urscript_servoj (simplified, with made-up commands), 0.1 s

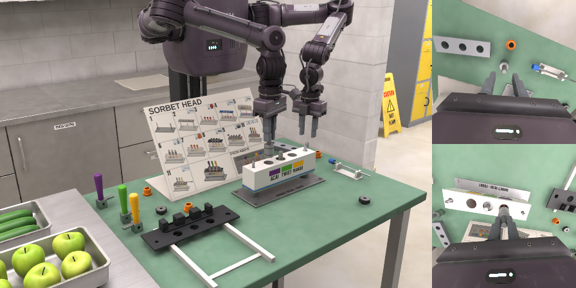R joints 105 21 -114 97 -70 12 -30, 476 -72 185, 0 0 -100, 26 -97 0, 13. L joints 97 50 -119 120 -67 -7 81, 379 201 111, -1 0 -100, 97 25 -1, 36. Torso joints 853. Base. Camera 1336 -859 604, -77 53 -36, 57 82 -2
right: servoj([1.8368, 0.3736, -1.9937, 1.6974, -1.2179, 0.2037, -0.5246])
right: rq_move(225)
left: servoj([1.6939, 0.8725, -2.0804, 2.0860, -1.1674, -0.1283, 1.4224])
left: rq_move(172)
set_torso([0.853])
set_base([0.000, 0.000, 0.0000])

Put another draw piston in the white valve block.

right: servoj([1.8232, 0.3687, -1.9989, 1.6911, -1.2084, 0.1920, -0.5265])
right: rq_move(255)
set_base([0.000, 0.000, -0.0002])
